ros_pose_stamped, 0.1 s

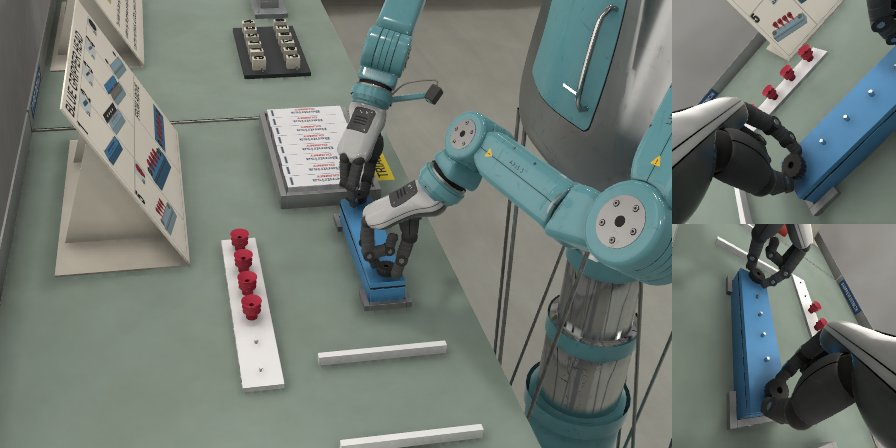R 365 -134 59, 0 0 -100, 62 79 0, 11, tips 16 29 124, 16 65 125, 6 45 62. L 364 58 59, 0 0 -100, -99 10 0, 2, tips 2 -36 124, 28 -61 126, 7 -45 69. Base. Camera 645 1084 805, -17 -82 -54, -98 18 3
right_pose: {position: {x: 0.3648, y: -0.1336, z: 0.0588}, orientation: {x: 0.327, y: 0.945, z: -0.001, w: 0.000}}
right_gripper: {position: 0.0107}
right_thumb: {thumb_x: 0.0160, thumb_y: 0.0292, thumb_z: 0.1240}
right_index: {index_x: 0.0158, index_y: 0.0651, index_z: 0.1250}
right_middle: {middle_x: 0.0064, middle_y: 0.0446, middle_z: 0.0623}
left_pose: {position: {x: 0.3640, y: 0.0578, z: 0.0591}, orientation: {x: -0.670, y: 0.743, z: 0.000, w: 0.002}}
left_gripper: {position: 0.0021}
left_thumb: {thumb_x: 0.0024, thumb_y: -0.0359, thumb_z: 0.1243}
left_index: {index_x: 0.0280, index_y: -0.0614, index_z: 0.1257}
left_middle: {middle_x: 0.0068, middle_y: -0.0446, middle_z: 0.0691}
base: {forward: 0.0000, left: 0.0000, turn_left: 0.000}

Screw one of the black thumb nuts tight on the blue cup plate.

right_pose: {position: {x: 0.3647, y: -0.1337, z: 0.0582}, orientation: {x: 0.327, y: 0.945, z: -0.002, w: 0.000}}
right_gripper: {position: 0.0000}
right_thumb: {thumb_x: 0.0174, thumb_y: 0.0403, thumb_z: 0.1210}
right_index: {index_x: 0.0173, index_y: 0.0522, index_z: 0.1209}
right_middle: {middle_x: 0.0064, middle_y: 0.0447, middle_z: 0.0623}
left_pose: {position: {x: 0.3640, y: 0.0584, z: 0.0584}, orientation: {x: -0.669, y: 0.743, z: 0.001, w: 0.002}}
left_gripper: {position: 0.0047}
left_thumb: {thumb_x: -0.0016, thumb_y: -0.0332, thumb_z: 0.1243}
left_index: {index_x: 0.0320, index_y: -0.0630, index_z: 0.1247}
left_middle: {middle_x: 0.0068, middle_y: -0.0448, middle_z: 0.0685}
